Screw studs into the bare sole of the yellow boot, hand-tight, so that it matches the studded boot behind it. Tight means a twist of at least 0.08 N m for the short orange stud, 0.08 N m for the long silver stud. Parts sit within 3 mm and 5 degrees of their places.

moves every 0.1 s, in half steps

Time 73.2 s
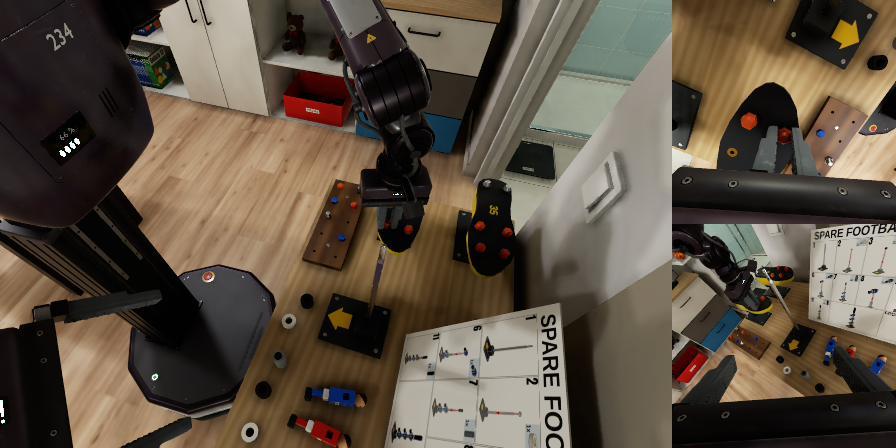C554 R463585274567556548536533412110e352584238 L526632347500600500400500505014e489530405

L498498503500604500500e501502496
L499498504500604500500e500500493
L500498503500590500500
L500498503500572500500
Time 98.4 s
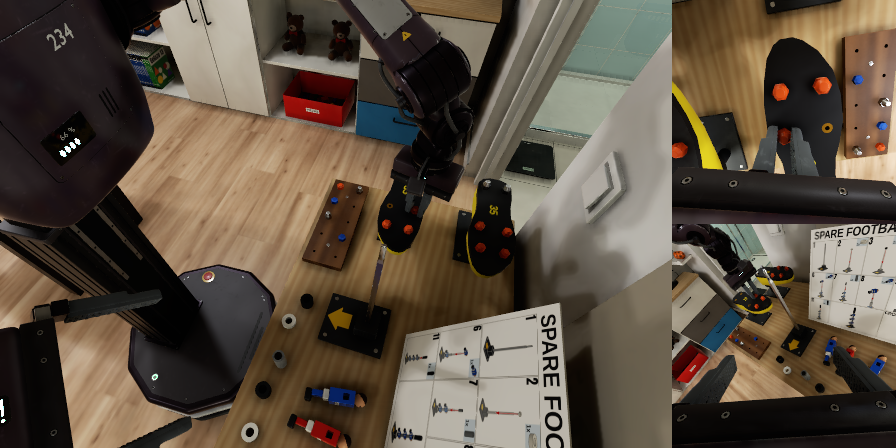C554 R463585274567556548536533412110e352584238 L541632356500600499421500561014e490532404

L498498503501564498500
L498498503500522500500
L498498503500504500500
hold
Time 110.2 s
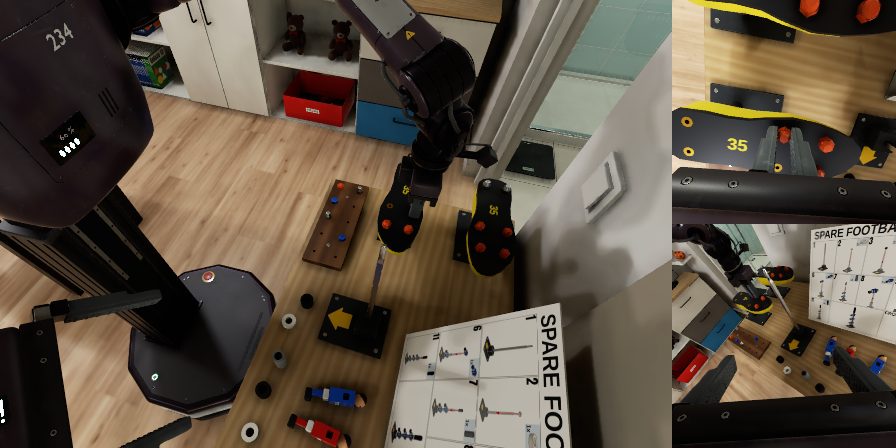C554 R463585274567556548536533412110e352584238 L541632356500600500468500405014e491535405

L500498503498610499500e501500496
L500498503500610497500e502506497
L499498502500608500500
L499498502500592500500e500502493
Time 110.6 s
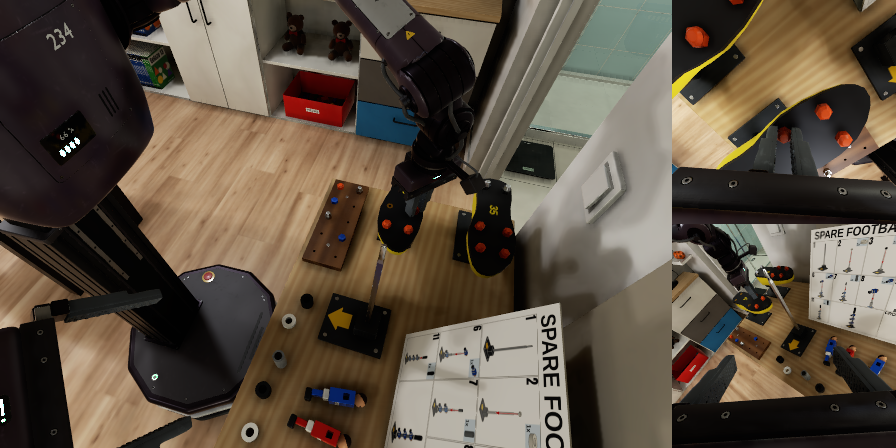C554 R463585274567556548536533412110e352584238 L541632356500600500409500459014e490535405

L499498502498574499500
L499498502498558499500
L499498502500544500500e502508497
L499498502500526500500
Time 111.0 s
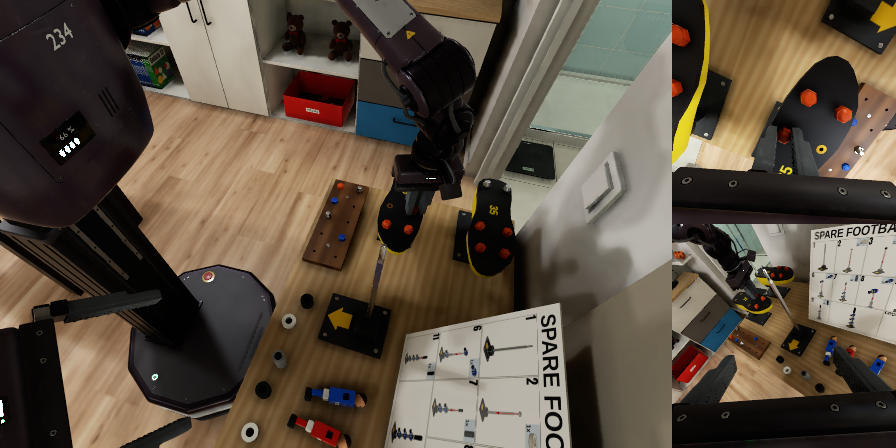C554 R463585274567556548536532412110e352584238 L541632356500600500400500497016e491535405

hold
hold
L498498503500502500510
L498498503500500500509
hold
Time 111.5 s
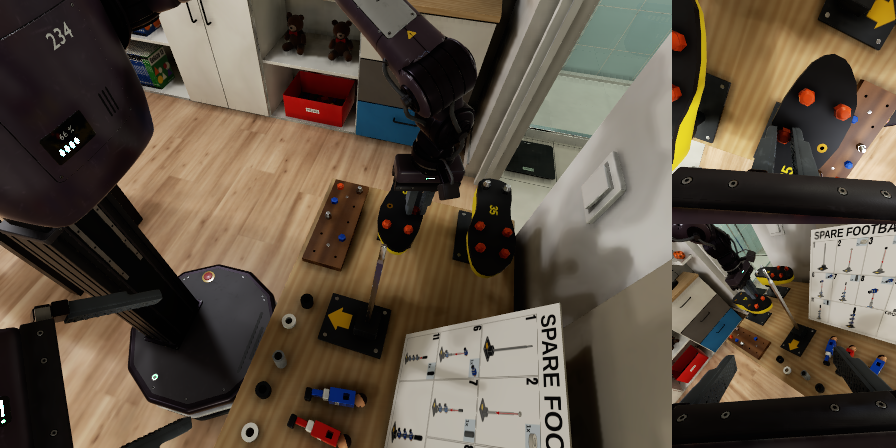C554 R463585274567556548536533412110e352583238 L541632356500600500400500499016e491536405

hold
L498498503500498497500
L498486503496484492500
L494472508492466487500
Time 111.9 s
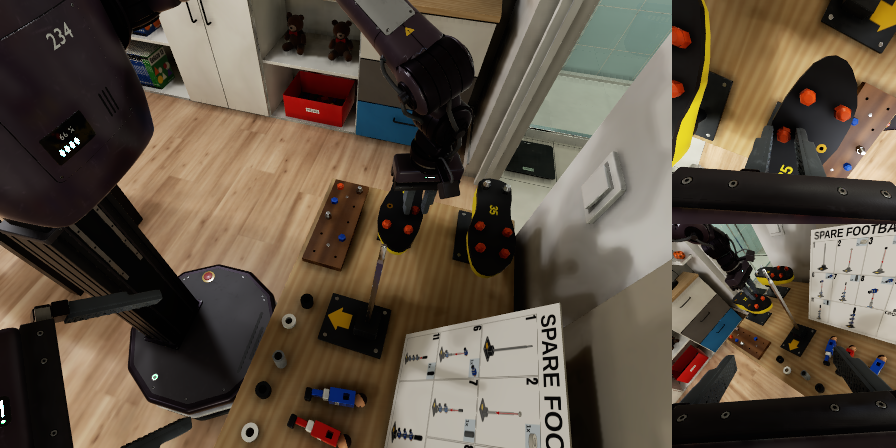C554 R463585274567556548536533412110e351583238 L541631356502600499400502494025e490535408

L480460525488446482500
L461458546485432480500
L445468569482428480500
L432484584481428482500
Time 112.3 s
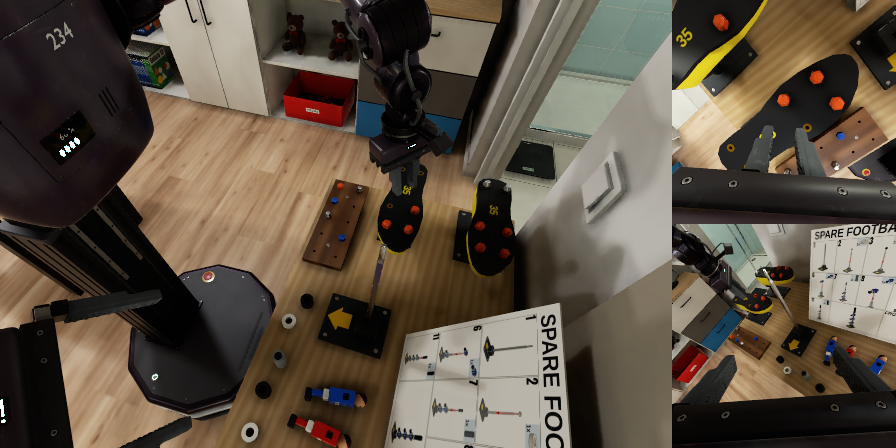C554 R463585274567556548536533412110e352584238 L534623365519598493416513448025e485533432

L425494587481428485500
L425500587481428489500
L425504587482428497500e434522588
L425510587483428503500e434526574
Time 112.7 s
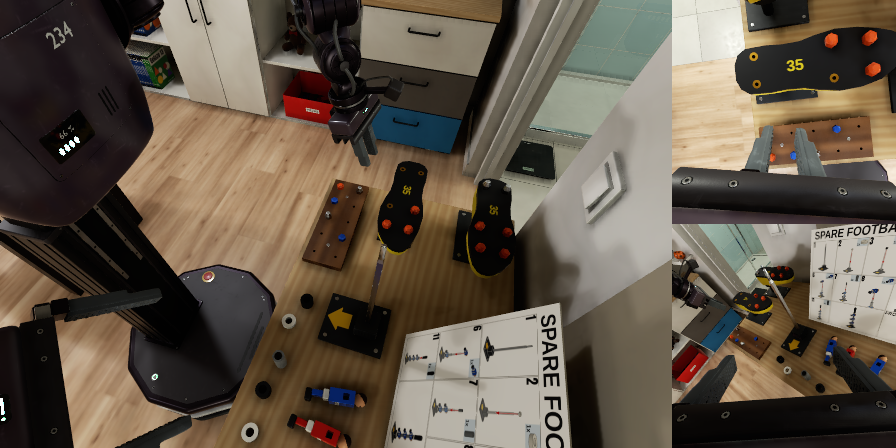C554 R463585274567556548536533412110e352583238 L517623385532595494458508410025e470539456

L433534578486430510500e448532554
L444564566486430517500e464532534
L464590541487428522500e499526504
L483604520487428525500e529522479
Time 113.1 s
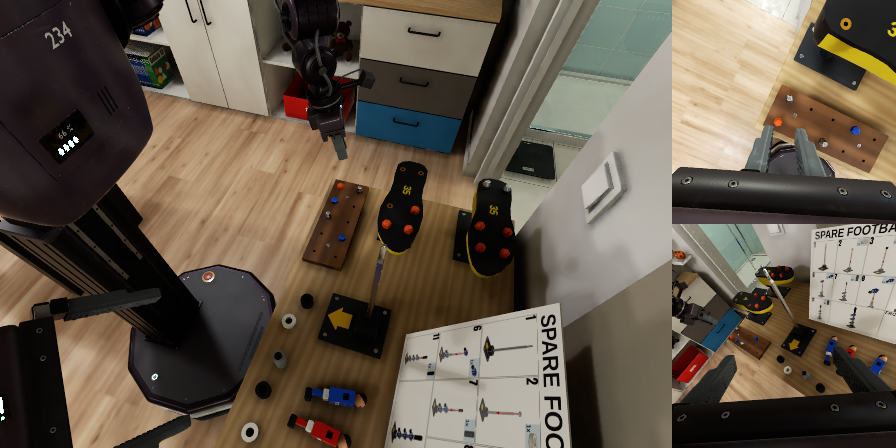C554 R462584274567556548536532412110e352583238 L506636399523597499512496401025e462546464

L494598505490428525500e543518466
L497582500492430526500
L497556500494442523500
L497534500497456518500
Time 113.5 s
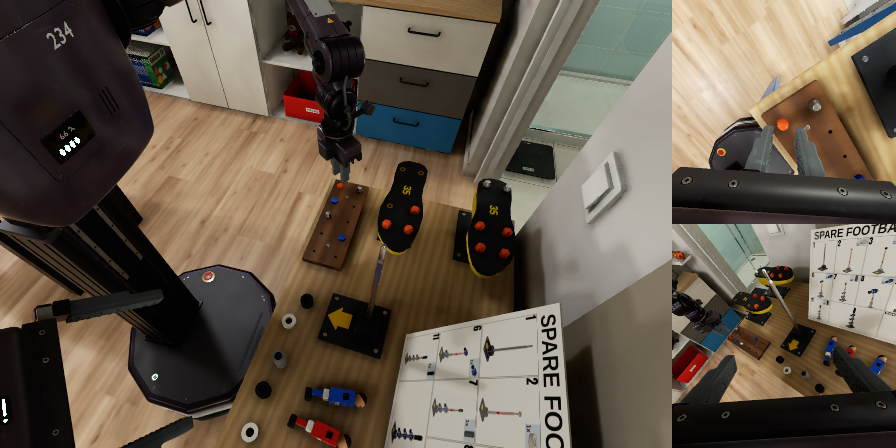C554 R463585274567556548536533412110e352583238 L505654399504600499560497420025e470550457

L497514500500476510500
hold
hold
hold
hold
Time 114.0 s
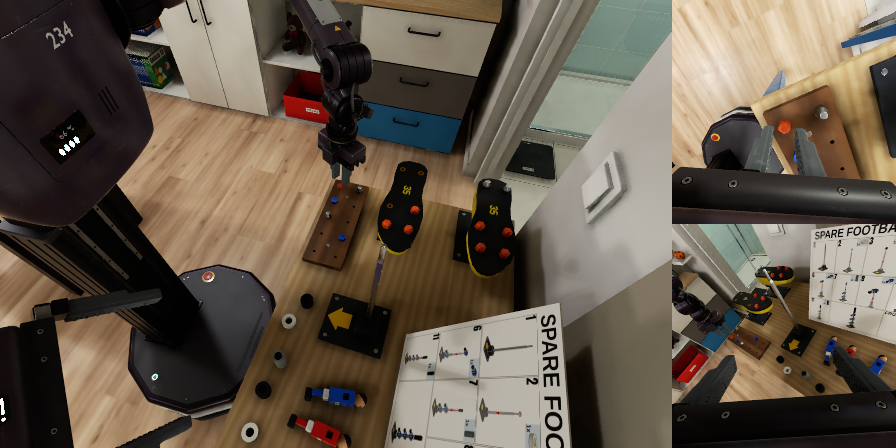C554 R463585274567556548536532412110e352583238 L505656399500600500569500427025e472551455

L497508500500502500500
L498518499498504499500
L498522499498506499500
L499522502501504498500
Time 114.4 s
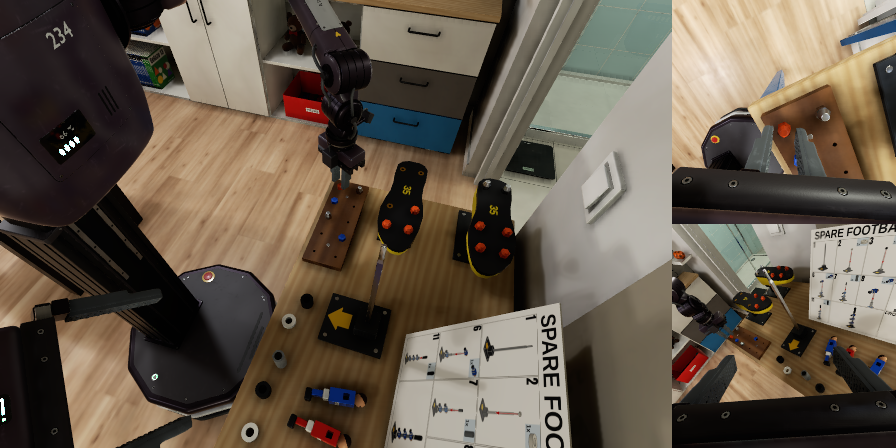C554 R463585274567556548536532412110e352583238 L505660399500600499567499425025e473552455

L499518502
L498510499
L497504500
hold
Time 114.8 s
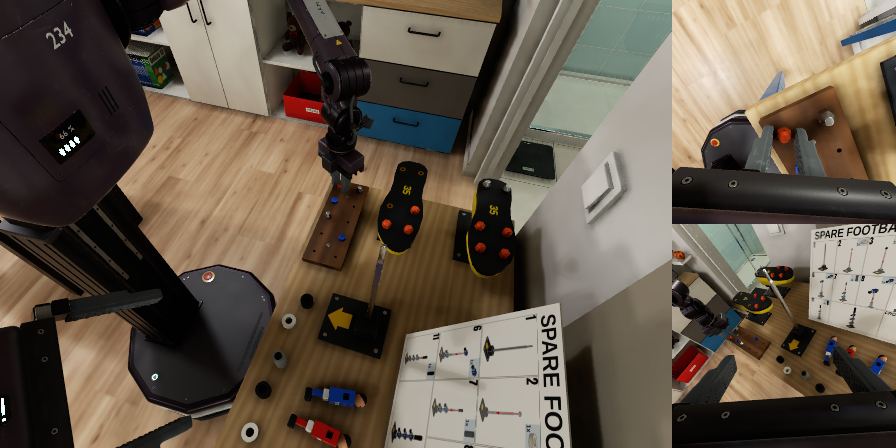C554 R463585274567556548536532412110e352583238 L505663399500600500566500425025e474553454

hold
L500498500500500500485
hold
hold
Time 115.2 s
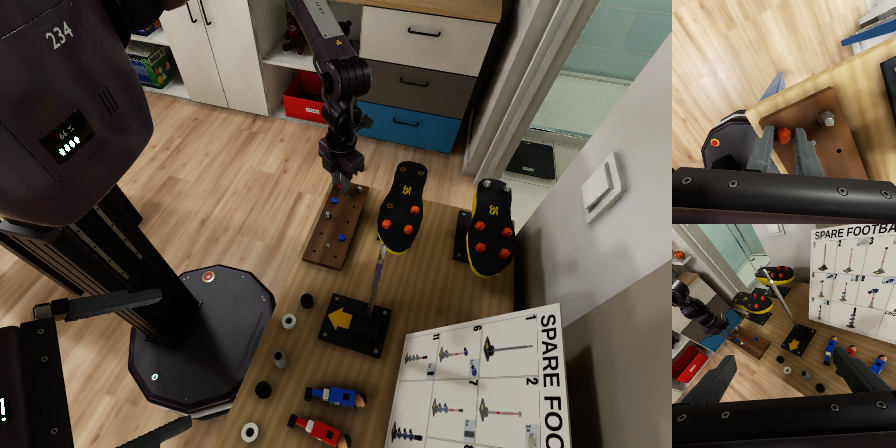C554 R463585274567556548536532412110e352583238 L505663399500600500566500425016e474553454

L497500500
hold
hold
L499500502500500500494
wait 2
L497488500497484493500
L497474500498466486500
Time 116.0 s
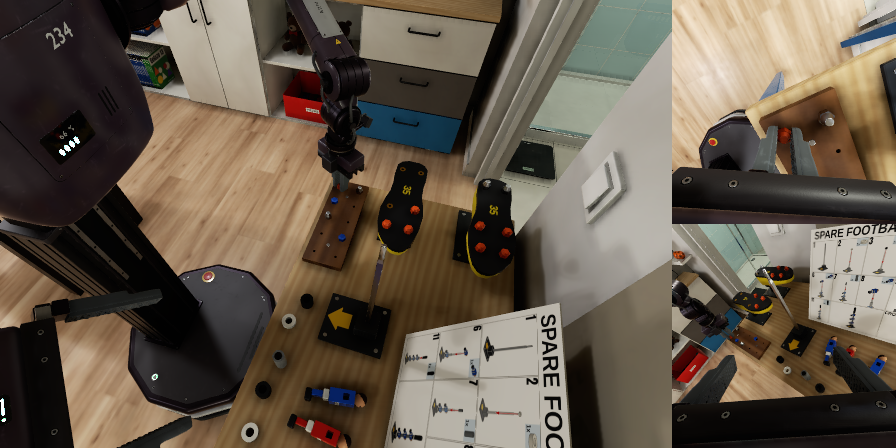C554 R463585274567556548536533412110e352583238 L505662399502600499570498428014e473553455

L499452502495450479500e472486529
L499432502492438477500
L497414500489434478500
L498402499486434478500
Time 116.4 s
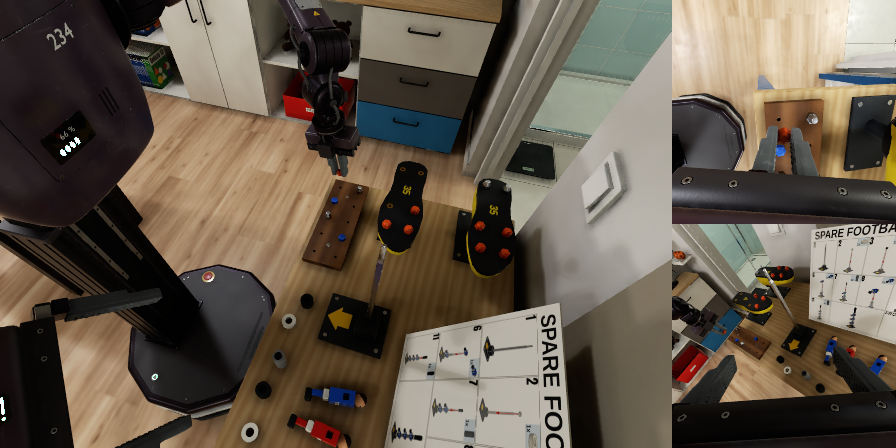C554 R463585274567556548536532412110e352584238 L505647399519598498592481466014e464551463

L505398489483436483500
L513402478479436488500
L528418456478436497500
L540440433476436503500e558466452
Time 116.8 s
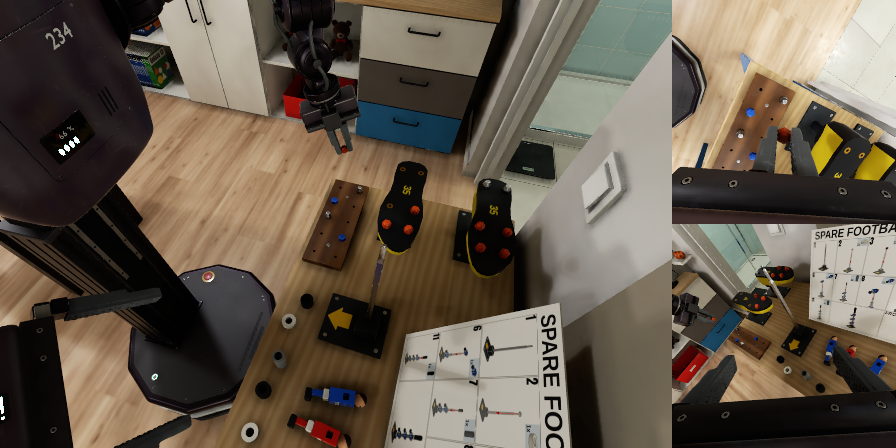C554 R462585274567556548536532412110e352583238 L508626394530595496594471517014e462547464

L550464418476436510500e572468431
L552486412479436517500e575474416
L552496412482436522500e573466399
L551498413488436524500e563454388
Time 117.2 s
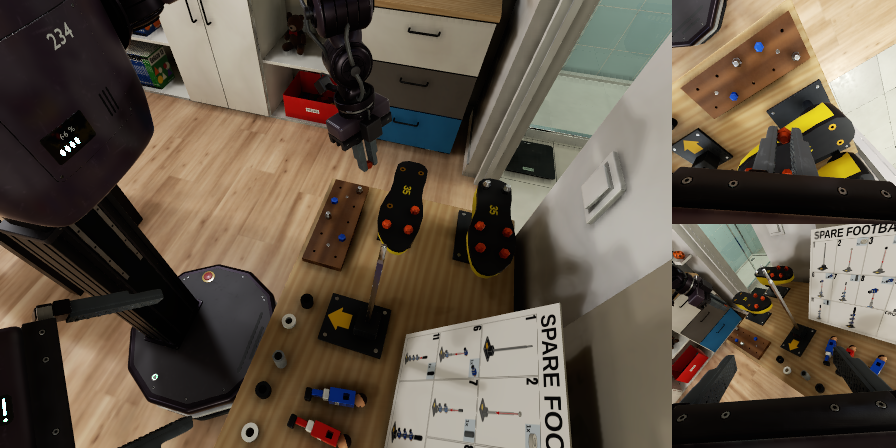C554 R463585274567556548536533412110e352583238 L520622375521598494576488564014e479539445

L543502425494434525500e552458380
L535506439497434525500e539480391
L523510460501446520500e526492413
L511512481504462515500e515498440
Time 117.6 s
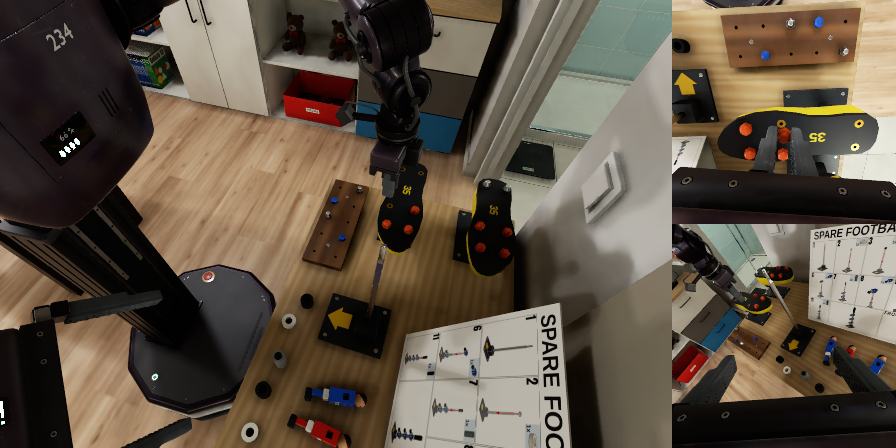C554 R463585274567556548536533412110e352584238 L528623360504600499539500592014e488533422

L505508496501478508500e508502467
Le504504488
hold
L498498503
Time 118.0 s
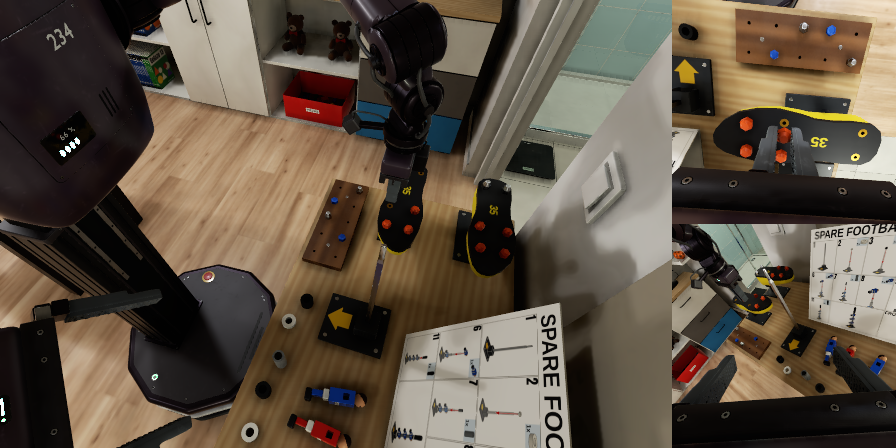C554 R462585274567556548536532412110e352584238 L529625360500600500530500595014e489533418

hold
L498508503
L498516503
L498520503
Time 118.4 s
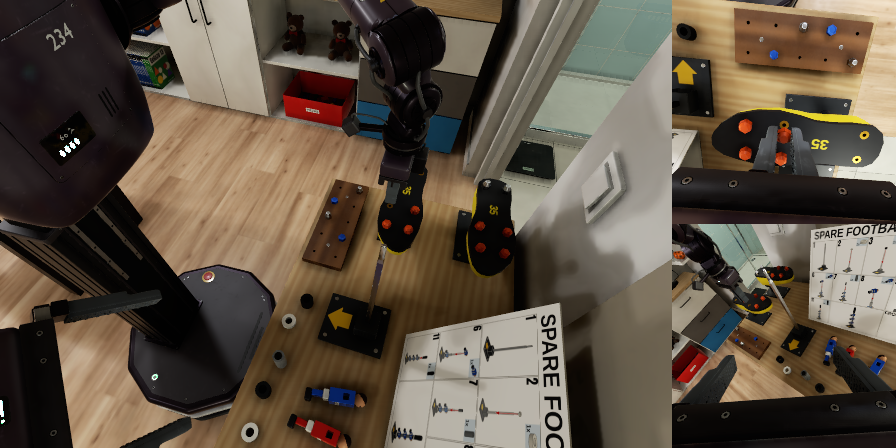C554 R463585274567556548536533412110e352584238 L529626360500600500530500595014e489534419

L498520503
L498518503
L499514502
L499510502
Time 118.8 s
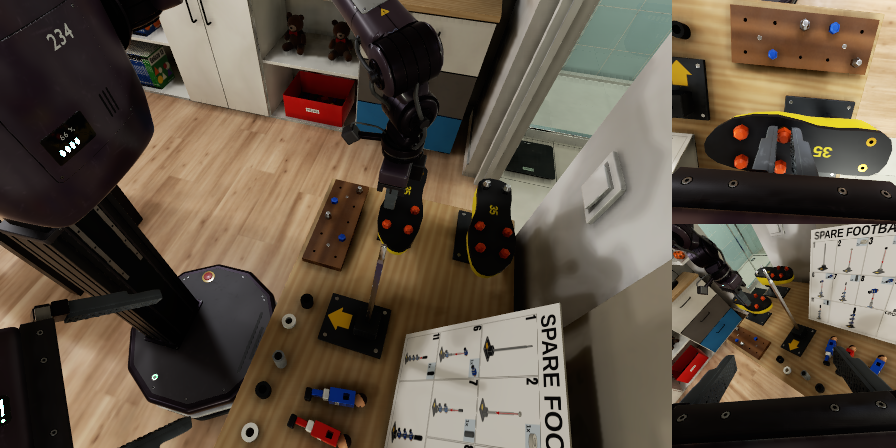C554 R463585274567556548536533412110e352584238 L529631360500600499530500595014e489537418

L499508502500508500500
L499504502500548500500
L498502503501590498500e498482489
L498502503501606498500
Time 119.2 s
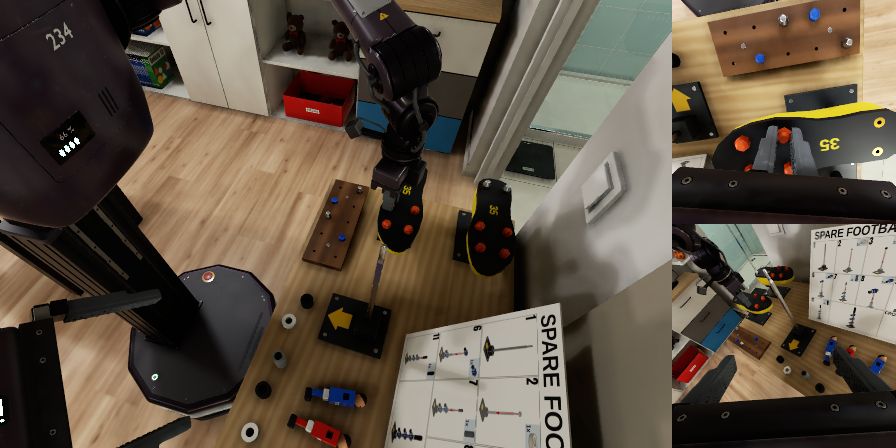C554 R462585274567556548536532412110e352584238 L529631360500600500562500579014e489535417

L498502503500610500500e497476483
L498502503500610500500e498486489
L498502503501610498500
L498502503500612500500e502502494
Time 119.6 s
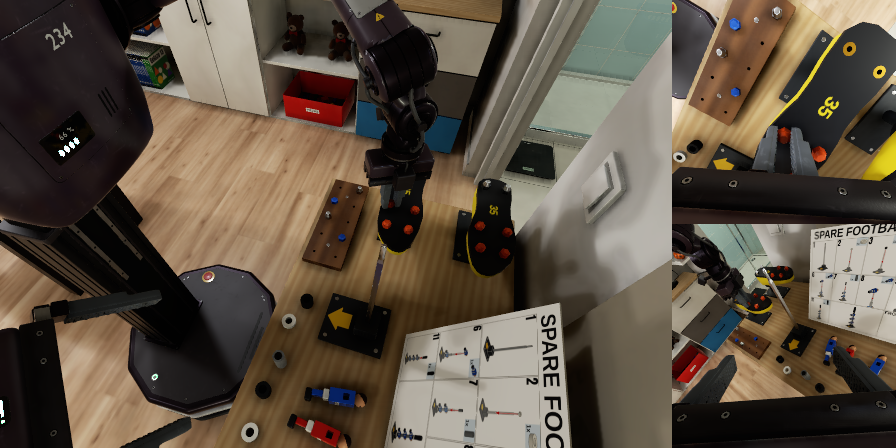C554 R462585274567556548536533412110e352584238 L529632360500600500600500506014e488531415

L499502502500612500500e504512498
L499502502501610498500
L499502502501610498500e502504494
L499502502500610500500
